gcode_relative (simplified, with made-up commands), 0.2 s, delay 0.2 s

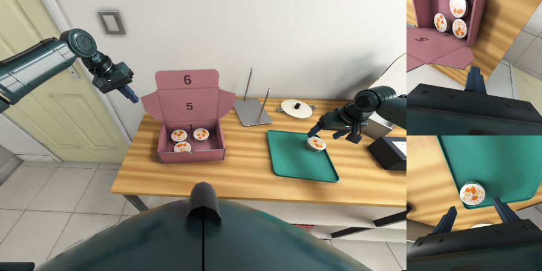R 507 -467 83, 24 -3 -97, 9 100 -1, 85. L 584 252 196, 17 -33 -93, -7 94 -35, 0. Base. Head 0 49. Camera 107 0 535, 66 0 -75, 0 -100 0

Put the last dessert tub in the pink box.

T1 G91 G1 X-0.4 Y-0.2 Z-16.9 A-0.1 B0.1 C0.0 S79.8
